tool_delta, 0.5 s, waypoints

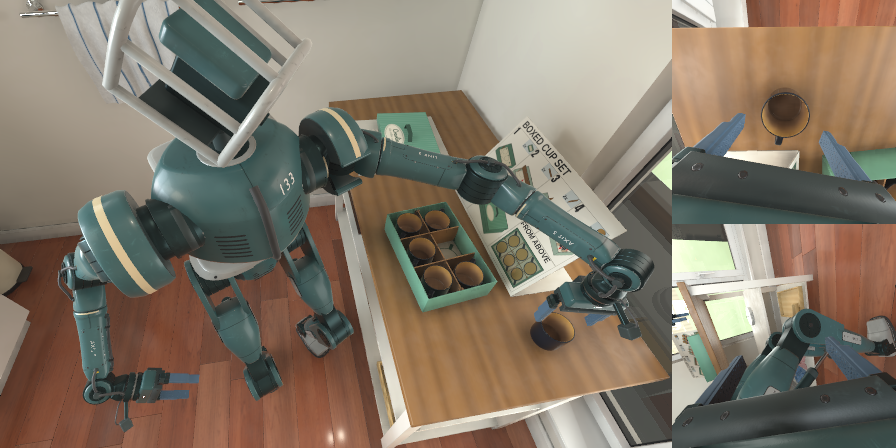R -405 1008 228, 86 50 11, -48 86 -13, 110. L 521 736 312, -1 100 0, -100 -1 8, 104. Base. Camera 1616, 0 78 62, 100 0 0

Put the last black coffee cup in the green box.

R500500500 L499501542500500499487 B500500500
